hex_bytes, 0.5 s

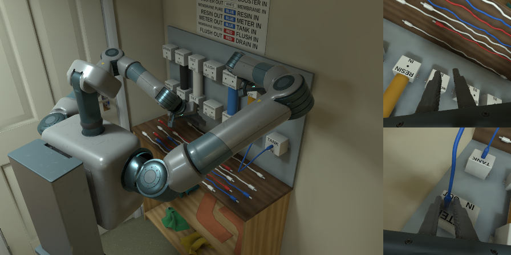R 335 603 1170, 69 70 18, -58 38 72, 24. L 26 767 1293, 52 73 45, -85 37 37, 25. Base. Camera 1042, -1 52 85, 100 2 0

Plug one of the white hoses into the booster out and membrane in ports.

7E4801793800800800CF8800800800800800800CEC7FC8017FF
